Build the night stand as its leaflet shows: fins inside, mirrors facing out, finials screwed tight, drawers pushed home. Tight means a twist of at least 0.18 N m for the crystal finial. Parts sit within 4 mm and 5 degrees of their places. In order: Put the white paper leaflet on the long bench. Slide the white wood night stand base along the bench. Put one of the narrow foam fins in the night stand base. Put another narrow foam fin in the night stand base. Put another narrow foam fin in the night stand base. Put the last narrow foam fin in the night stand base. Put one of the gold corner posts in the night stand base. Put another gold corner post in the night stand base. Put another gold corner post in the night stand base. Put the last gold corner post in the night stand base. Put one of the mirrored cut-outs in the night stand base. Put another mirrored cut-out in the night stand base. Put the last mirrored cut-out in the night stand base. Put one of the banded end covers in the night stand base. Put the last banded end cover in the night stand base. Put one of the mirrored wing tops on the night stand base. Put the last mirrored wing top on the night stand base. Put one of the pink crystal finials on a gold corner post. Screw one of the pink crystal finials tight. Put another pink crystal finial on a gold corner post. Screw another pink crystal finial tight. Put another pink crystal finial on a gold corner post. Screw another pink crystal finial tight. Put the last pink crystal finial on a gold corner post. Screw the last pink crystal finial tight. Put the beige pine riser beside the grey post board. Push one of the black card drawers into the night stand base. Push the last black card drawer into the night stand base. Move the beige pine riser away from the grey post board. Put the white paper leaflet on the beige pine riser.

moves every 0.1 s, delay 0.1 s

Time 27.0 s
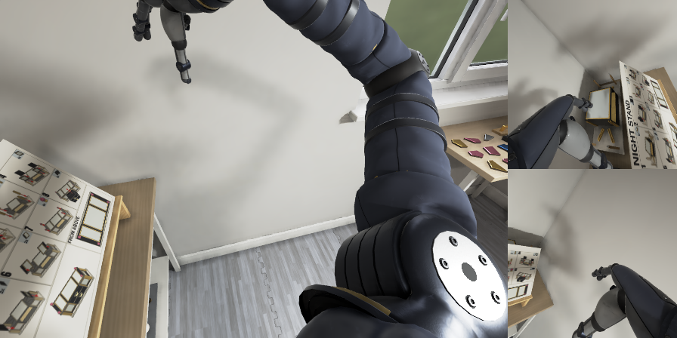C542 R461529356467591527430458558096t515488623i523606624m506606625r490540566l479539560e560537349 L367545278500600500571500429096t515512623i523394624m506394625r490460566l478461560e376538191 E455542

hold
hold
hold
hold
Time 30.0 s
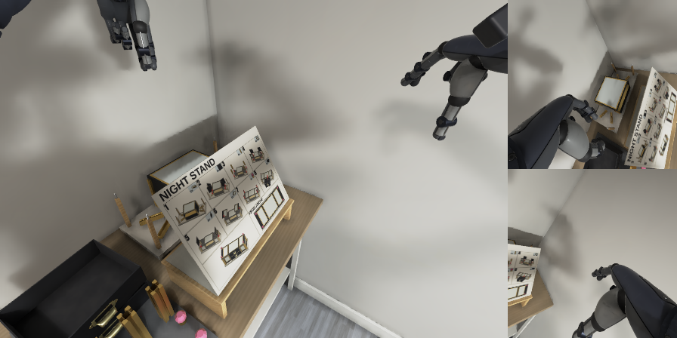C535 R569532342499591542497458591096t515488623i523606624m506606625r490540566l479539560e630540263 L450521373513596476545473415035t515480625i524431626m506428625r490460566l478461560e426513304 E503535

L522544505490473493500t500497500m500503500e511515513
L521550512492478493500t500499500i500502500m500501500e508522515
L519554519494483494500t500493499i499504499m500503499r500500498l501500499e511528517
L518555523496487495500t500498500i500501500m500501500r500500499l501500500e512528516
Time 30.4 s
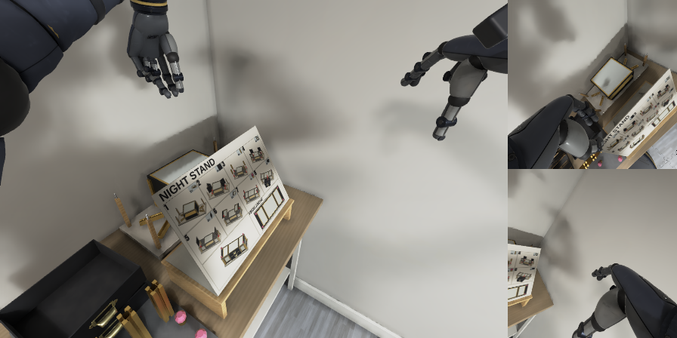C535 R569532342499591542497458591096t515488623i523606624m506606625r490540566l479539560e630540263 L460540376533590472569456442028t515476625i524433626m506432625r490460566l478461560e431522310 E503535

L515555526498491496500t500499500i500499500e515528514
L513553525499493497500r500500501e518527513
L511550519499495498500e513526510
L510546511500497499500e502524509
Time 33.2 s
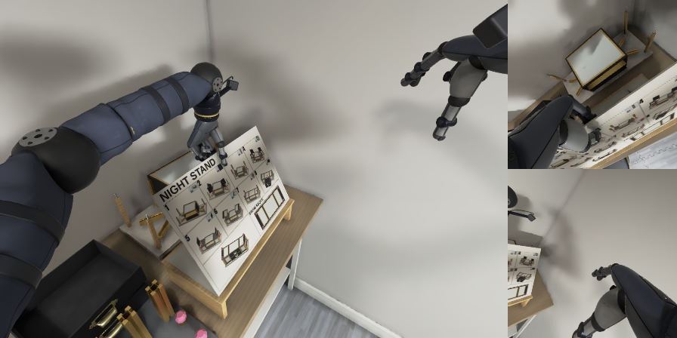C535 R569532342499591542497458591096t515488623i523606624m506606625r490540566l479539560e630540263 L477588384542587474574450455002t515463624i524446626m506445626r490460565l479461560e432544317 E503535

Lt500495500i500502499
Lt500495498i499506498m500503498
Lt501482493i497511496m499508495r500499499l500500498
Lt503471485i495515493m499512492r500500497l500500497
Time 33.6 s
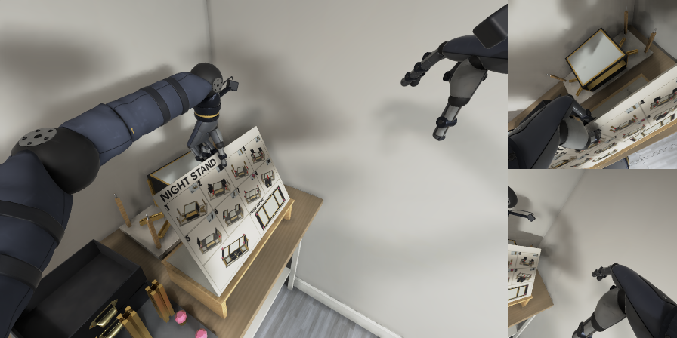C535 R569532342499591542497458591096t515488623i523606624m506606625r490540566l479539560e630540263 L477588384542587474574450455000t515463625i524449626m506448625r490460565l479461559e432544317 E503535

L501501500t504467483i495516492m499513492r500500497
Li494515493m499512493r500500497l501499497
Lt503468484m498511494r500500497
Lt505469484l501499498
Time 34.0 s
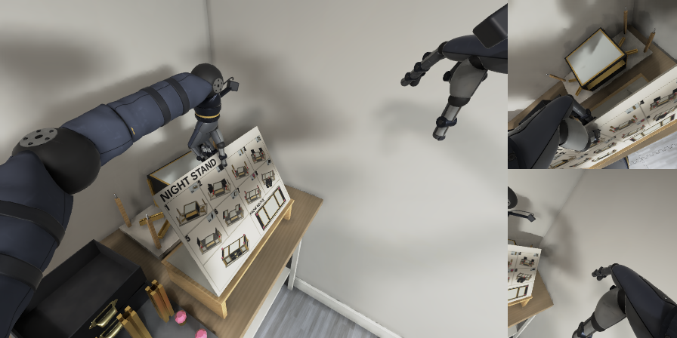C535 R569532342499591542497458591096t515488623i523606624m506606625r490540566l479539560e630540263 L477588384542587474574450455000t514461624i521449626m503449624r490460561l479460555e432544317 E503535

Li498517492r500499497l500500498
hold
L500500499501500500500m501512493r500499497l500500498
L505497497502500502500
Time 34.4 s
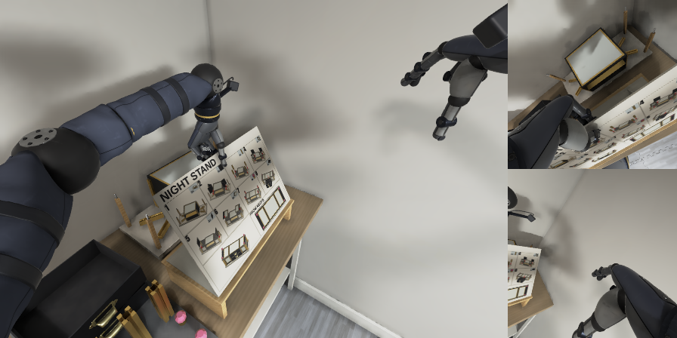C535 R569532342499591542497458591096t515488623i523606624m506606625r490540566l479539560e630540263 L477588384542587474574450455000t515461624i524450626m504449624r490459558l479460553e432544318 E503535

L512493493503500505500
L523488487506500510500t502469485i494516493r500499499l500499499
L530482482508500513500
L530470481508500512500e522475497
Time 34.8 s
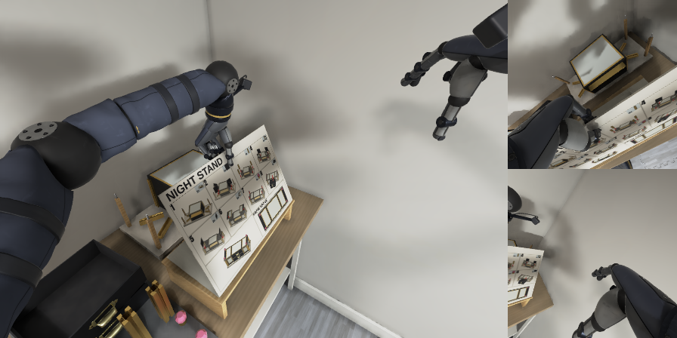C535 R569532342499591542497458591096t515488623i523606624m506606625r490540566l479539560e630540262 L485584379531593481580464451000t516461624i524449626m509449624r490458556l478459552e436540317 E503535

L524457485506500509500t503469484r499499499l500499499
L513446491503500505500
L501443496501502502500
L487448498500512500500
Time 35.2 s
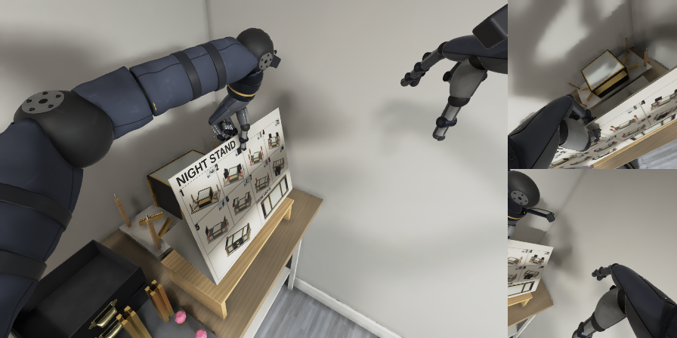C535 R569532342499591542497458591096t515488623i523606624m506606625r490540566l479539560e630540263 L491564375522597487582475449000t516461624i524449626m508449624r490457555l478458551e444528314 E503535

L475457496500523500500
L464470493500531500500e455486490
L458481488500535500500e443493488
L457490480499536499500e439502486
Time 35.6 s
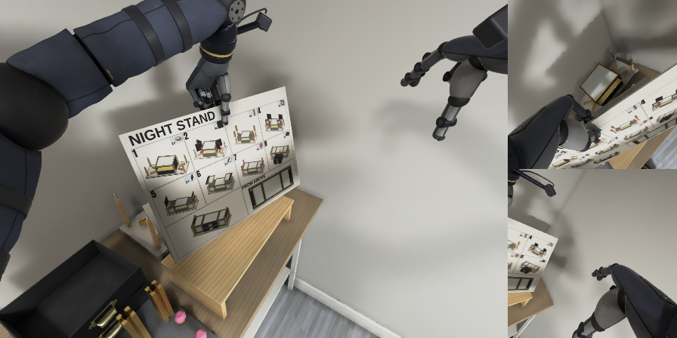C535 R569532342499591542497458591096t515488623i523606624m506606625r490540566l479539560e630540262 L477550372514597479554475420000t516461624i524449626m508449625r490457555l478458551e427523310 E503535

L461494473499536499500e441507483
L468497467500535500500e445510481
L474498463500534500500e451512480
L480502465499530500500e461513482
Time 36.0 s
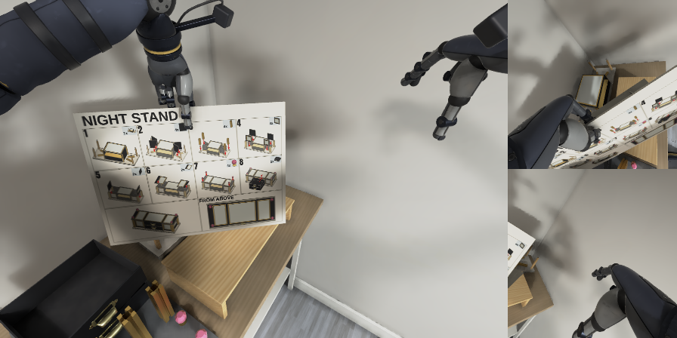C535 R569532342499591542497458591096t515488623i523606624m506606625r490540566l479539560e630540262 L464549361503597475513475404000t516461624i524449626m509449625r490457555l478458551e409525304 E503535

L485504470499524500500
L491506480499518500500
L495505489499512500500
L499503495499506500500
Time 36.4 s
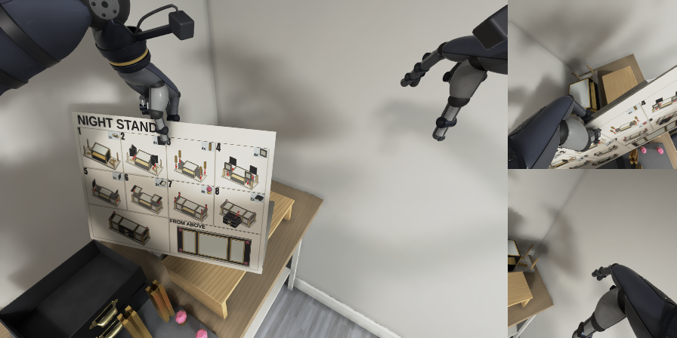C535 R569532342499591542497458591096t515488623i523606624m506606625r490540566l479539560e630540263 L457551349494597475479475406000t516461624i524449626m509449625r490457555l478458551e394531297 E503535

hold
hold
Lt504469484i495515493m496513492r500499500
hold
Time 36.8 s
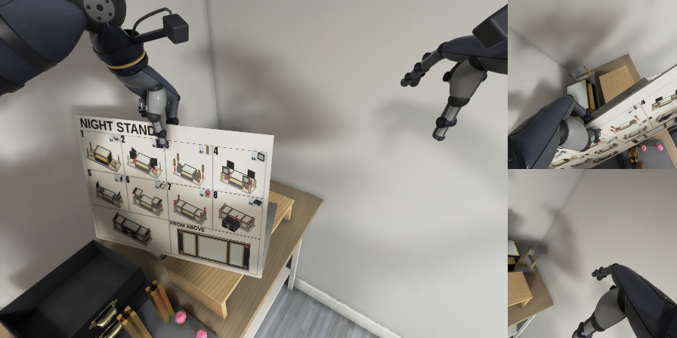C535 R569532342499591542497458591096t515488623i523606624m506606625r490540566l479539560e630540263 L457552349494597475477474406000t516461624i526450626m509449625r490457555l478458551e394532297 E503535

Lt504469484i494514494 B500500505
Li493512495m496514492 B500500513
B500500523
L498499500 B500500532
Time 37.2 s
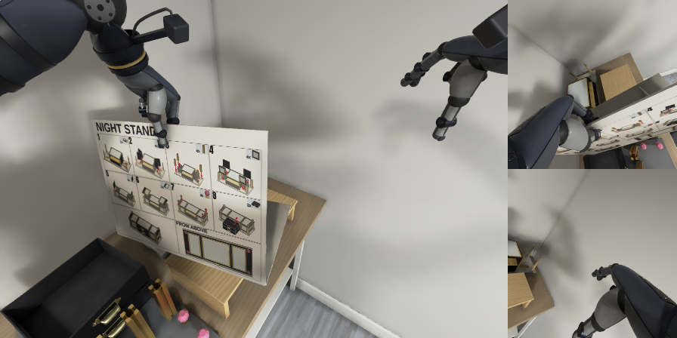C535 R569532342498591542497458591096t515488623i523606624m506606625r490540566l479539560e630540263 L457552349494597475478474406000t516461624i527451625m507447625r490457556l478458551e393532297 E503535

R497499500 B500500540
L497499499 B500500548
B500500556
Lt506469484 B500500562
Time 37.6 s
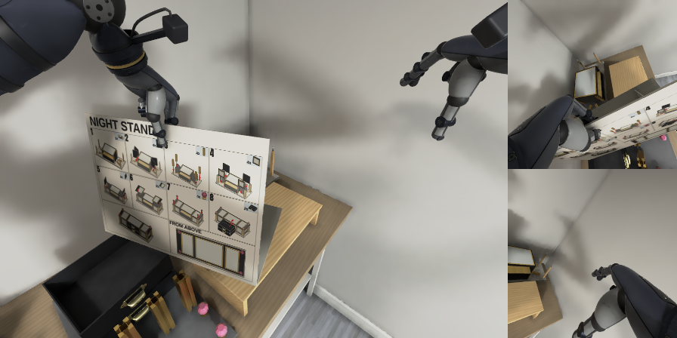C535 R569532342499591542497458591096t515488623i523606624m506606625r490540566l479539560e631540260 L457552349494597475478474406000t516461624i527451625m507448625r490457556l478458551e395532299 E503535

B500500568
R499500500 L499499499 B500500573
Li492513494 B500500577
B500500579
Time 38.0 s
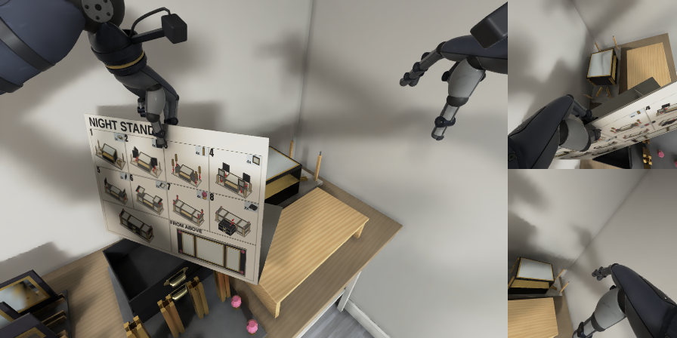C535 R569532342499591542497458591096t515488623i523606624m506606625r490540566l479539560e630540263 L457552349494597475478474406000t515461624i525450626m506448625r490457556l478458551e393532296 E503535

B500500582
L500499499i498518492m499513492 B500500583
B500500582
Li498520491m501508496 B500500581
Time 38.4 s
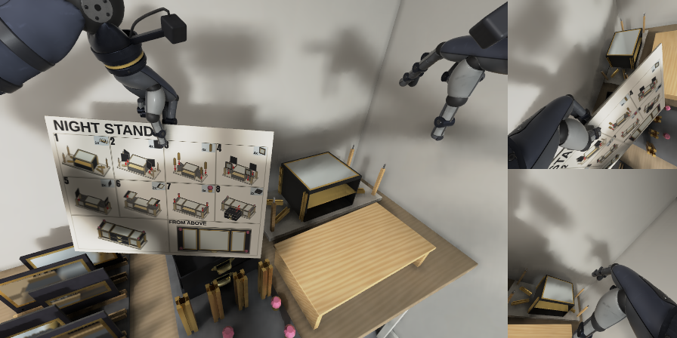C535 R569532342499591542497458591096t515488623i523606624m506606625r490540566l479539560e631540259 L457552349494597475478474406000t519460624i523447627m503452623r490457556l478458551e396532300 E503535

Lt500469484m503502499 B500500579
Lt499469484i493519491m502505498 B500500575
Lm499509495 B500500570
B500500565
